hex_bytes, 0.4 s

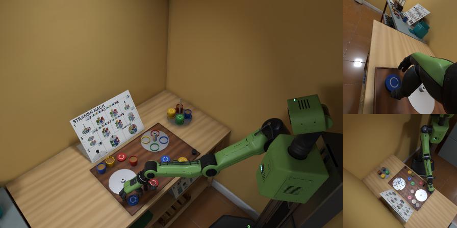R -152 1204 629, 0 100 0, -97 0 -24, 68, tips 15 5 124, 24 89 125, 6 88 125, -10 40 66. Base. Camera 1259, 3 69 73, 100 -4 0

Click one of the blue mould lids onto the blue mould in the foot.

8007F69748077FC8294B8800800800800800800800800800800800800800800800
